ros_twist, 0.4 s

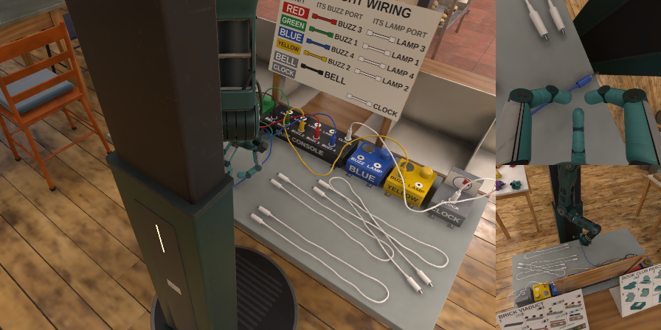R 116 44 46, -55 -4 -84, -48 84 28, 23, tips 0 -20 136, 17 10 136, -18 10 136. Base. Camera -417 -411 781, 57 43 -70, 60 -80 1

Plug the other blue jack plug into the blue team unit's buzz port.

twist: {linear: {x: -0.055, y: -0.007, z: -0.072}, angular: {x: 0.00, y: 0.00, z: 0.02}}
gripper: {position: 0.023}
thumb: {thumb_x: 0.000, thumb_y: 0.000, thumb_z: 0.000}
index: {index_x: 0.000, index_y: 0.000, index_z: 0.000}
middle: {middle_x: 0.000, middle_y: 0.000, middle_z: 0.000}
cmd_vel: {linear: {x: 0.000, y: 0.000}, angular: {z: 0.000}}
